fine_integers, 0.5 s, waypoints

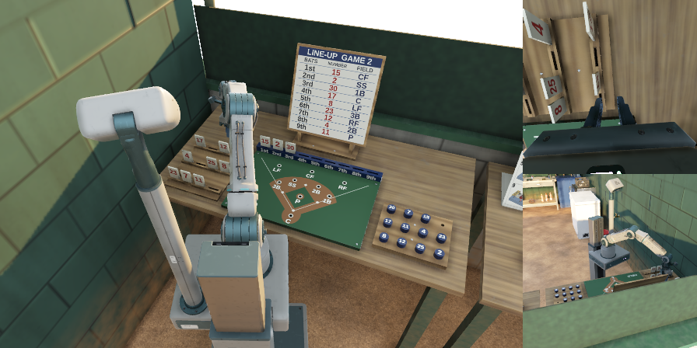R 704 115 924, 3 8 -100, 93 -37 0, 26. Base. Camera -600 -130 1990, 70 7 -71, 4 -100 -5
70350,11469,92358,-25540,-17398,-1074,2604,0,0,0

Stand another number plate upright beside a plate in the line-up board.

73297,26986,90007,-25270,-17211,-1727,2604,1,0,-3
